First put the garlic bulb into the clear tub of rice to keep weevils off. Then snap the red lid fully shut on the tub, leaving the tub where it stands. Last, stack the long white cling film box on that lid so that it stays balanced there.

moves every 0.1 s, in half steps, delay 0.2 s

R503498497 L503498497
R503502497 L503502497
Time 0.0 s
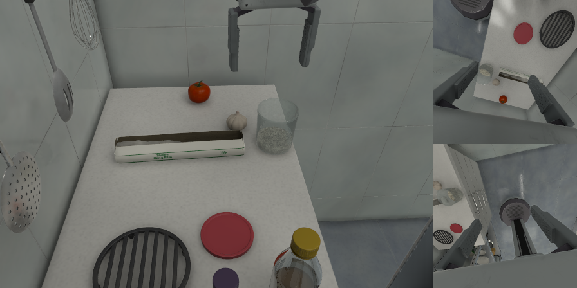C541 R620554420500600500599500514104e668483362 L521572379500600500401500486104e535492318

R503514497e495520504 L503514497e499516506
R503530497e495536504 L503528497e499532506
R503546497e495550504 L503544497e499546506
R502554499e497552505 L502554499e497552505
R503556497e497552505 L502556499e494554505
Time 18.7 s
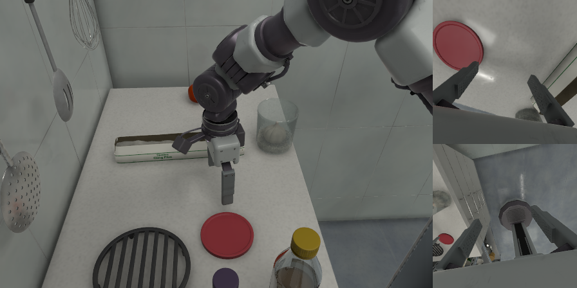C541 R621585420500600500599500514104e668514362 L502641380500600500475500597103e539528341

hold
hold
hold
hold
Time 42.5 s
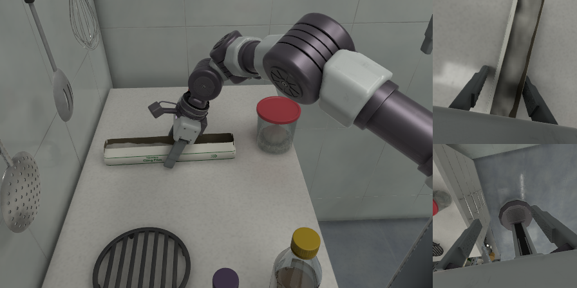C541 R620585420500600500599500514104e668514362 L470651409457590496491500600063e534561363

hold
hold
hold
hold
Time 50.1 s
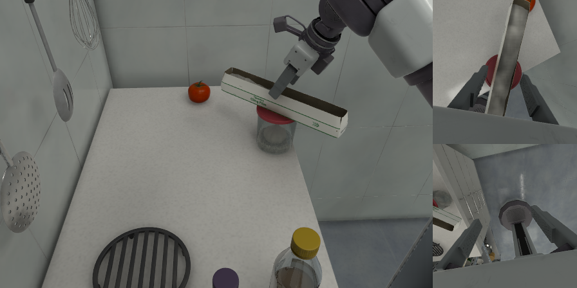C541 R620585420500600500599500514104e668514362 L536610422466590527562500579065e543529349

L523434455e508472465
L518446462
L514468476
L507486489
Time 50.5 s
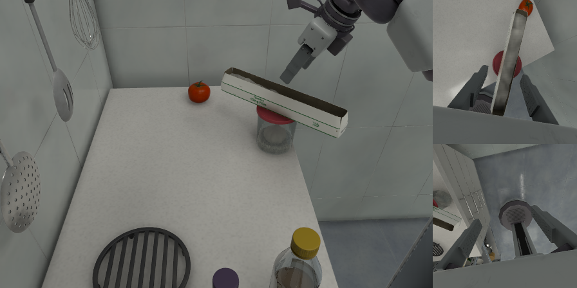C541 R620585420500600500599500514104e668514362 L540596415466590527562500579065e544523341

L503496497
hold
hold
hold
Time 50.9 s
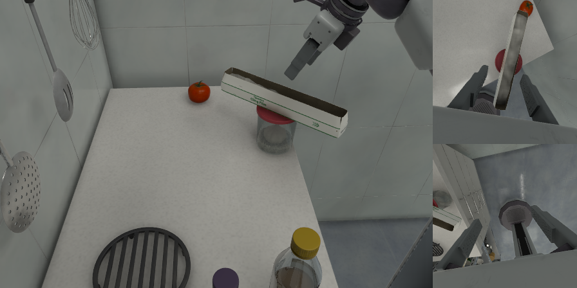C541 R620585420500600500599500514104e668514363 L541593413466590527561500579065e545520338

hold
hold
hold
hold
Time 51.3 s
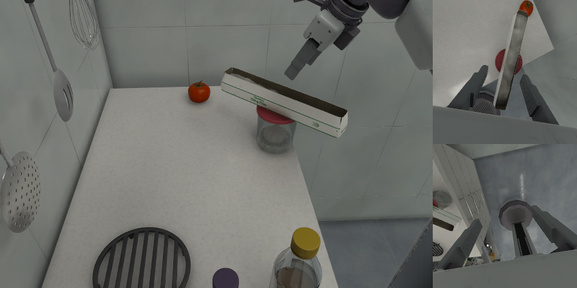C541 R620585420500600500599500514104e668514362 L541593413466590527561500579065e545520338

hold
hold
hold
hold
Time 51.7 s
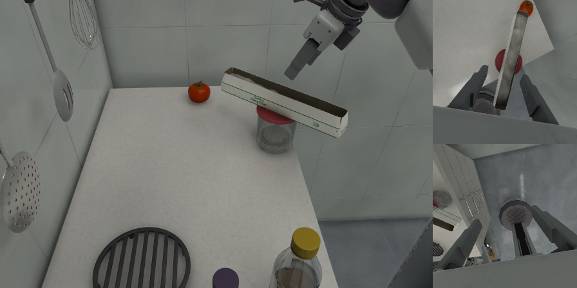C541 R620585420500600500599500514104e668514362 L541593413466590527561500579065e545520338

hold
hold
hold
hold
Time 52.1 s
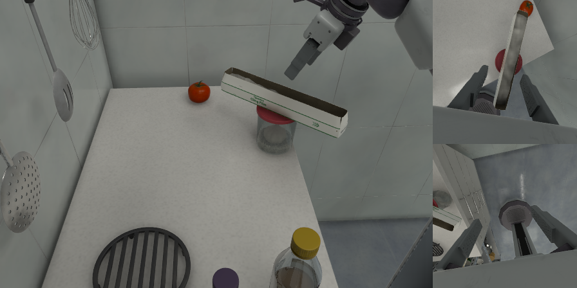C541 R620585420500600500599500514104e668514362 L541593413466590527561500579065e545520338

done
